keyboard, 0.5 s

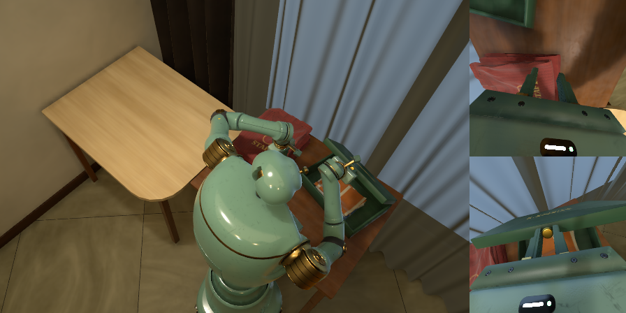R 500 1328 788, 63 65 43, 56 1 -83, 21. L 226 1414 899, 9 99 5, -83 10 -55, 38. Base. Camera 1615, 1 84 54, 100 -2 0

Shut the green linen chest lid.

R> a44 f58 s29 k2 j3 x3
